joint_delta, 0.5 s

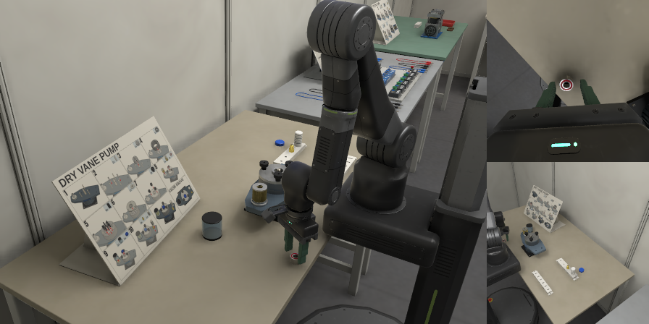R joints -75 47 125 2 8 14, 192 251 27, 0 0 -100, 86 -50 0, 48. Torso joints 525. Base. Camera -133 1116 799, 43 -76 -48, -87 -50 1

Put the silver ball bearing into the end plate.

R498511499500490502468 B500500500
